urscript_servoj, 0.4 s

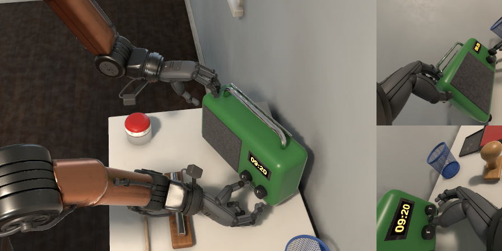R joints -12 89 2 65 35 -50 73, 711 26 59, 88 46 -10, 36 -79 -49, 36, tips 13 15 104, 20 63 105, 5 63 105, -8 34 56. L joints 13 52 -11 97 -43 -52 9, 647 237 149, 62 -19 -77, -73 23 -64, 41, tips 13 -10 104, 18 -62 105, 3 -65 105, -11 -60 102. Torso joints 154. Camera 522 -438 801, 9 67 -74, 99 -13 -1
servoj([-0.2165, 1.5465, 0.0304, 1.1351, 0.6066, -0.8646, 1.2670]) # right
rq_move(142) # right
set_thumb([0.013, 0.015, 0.104]) # right
set_index([0.020, 0.063, 0.105]) # right
set_middle([0.005, 0.063, 0.105]) # right
set_ring([-0.008, 0.034, 0.056]) # right
servoj([0.2301, 0.9153, -0.1961, 1.6927, -0.7585, -0.9111, 0.1557]) # left
rq_move(127) # left
set_thumb([0.013, -0.010, 0.104]) # left
set_index([0.018, -0.062, 0.105]) # left
set_middle([0.003, -0.065, 0.105]) # left
set_ring([-0.011, -0.060, 0.102]) # left
set_torso([0.154])

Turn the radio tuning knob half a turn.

servoj([-0.2193, 1.5923, 0.0339, 1.0291, 0.6411, -0.8173, 1.2150]) # right
rq_move(143) # right
servoj([0.2308, 0.9258, -0.1960, 1.6812, -0.7600, -0.9004, 0.1615]) # left
rq_move(173) # left
set_thumb([0.013, -0.017, 0.103]) # left
set_index([0.018, -0.058, 0.104]) # left
set_middle([0.003, -0.061, 0.104]) # left
set_ring([-0.010, -0.058, 0.102]) # left
